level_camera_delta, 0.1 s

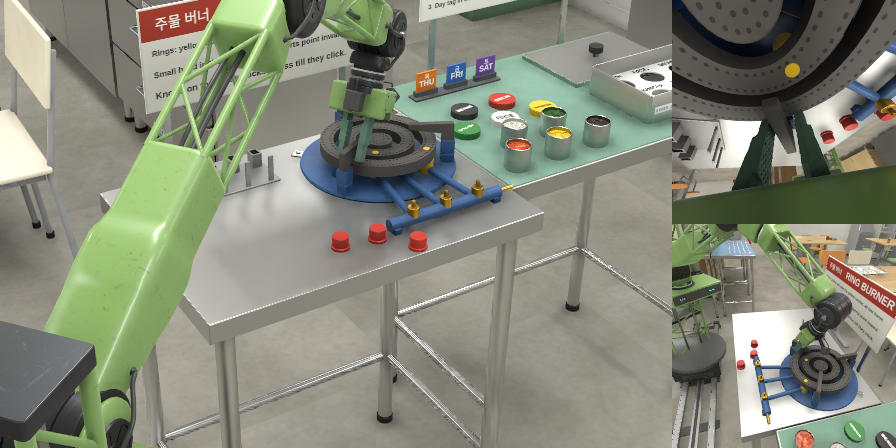R 25 980 1823, -20 91 -36, 87 0 -49, 26. Base. Camera 1842, 0 52 85, 100 0 0

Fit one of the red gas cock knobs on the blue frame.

R500485500 B500500500
